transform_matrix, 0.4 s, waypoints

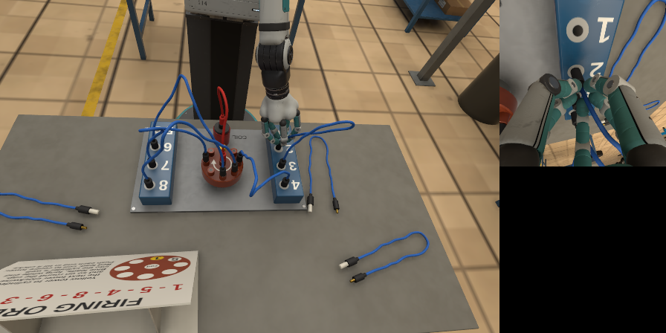R 545 220 916, 19 27 -94, 69 65 32, 16, tips 0 -16 146, 15 -5 147, 10 13 146, -10 13 147, -15 -5 147. Base. Camera 1055 63 1537, -54 9 -84, -2 99 12
matrix: -0.701 0.688 0.191 0.545 0.711 0.651 0.267 0.220 0.059 0.322 -0.945 0.916; gripper: 0.016; thumb: 0.000 -0.016 0.146; index: 0.015 -0.005 0.147; middle: 0.010 0.013 0.146; ring: -0.010 0.013 0.147; little: -0.015 -0.005 0.147
base: 0.000 0.000 0.000

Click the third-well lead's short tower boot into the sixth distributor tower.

matrix: -0.814 0.541 0.210 0.544 0.579 0.734 0.356 0.221 0.038 0.412 -0.911 0.906; middle: 0.010 0.014 0.146
